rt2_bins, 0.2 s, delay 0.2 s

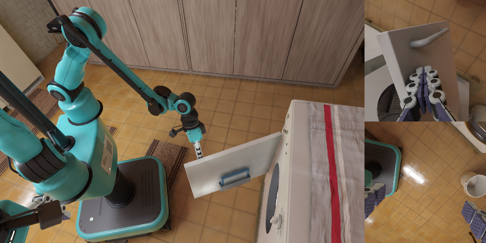R 248 -479 1104, 0 0 -100, 0 -100 0, 116. L 531 -127 712, 6 -39 -92, -14 91 -40, 0. Camera 520 -564 1500, -4 64 -77, 98 -13 -15

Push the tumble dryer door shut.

0 128 128 128 128 128 128 0 141 95 128 120 124 154 254
